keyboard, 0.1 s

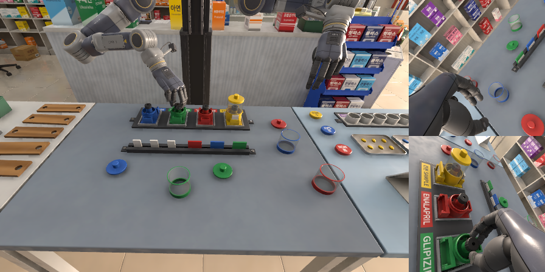R -99 369 627, 0 100 0, 78 0 -62, 18, tips 10 31 124, 24 67 126, 6 62 124, -10 43 56, -22 42 51. L 336 242 558, 0 100 0, 36 0 93, 29, tips 15 -25 125, 23 -69 126, 6 -69 125, -10 -40 66, -21 -39 60. Base. Camera 445, 1 64 77, 100 -2 0

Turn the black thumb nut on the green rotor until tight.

R> r7 z7 thumb 1 -2 0 index 0 1 0 middle 0 2 1 ring 0 -1 1
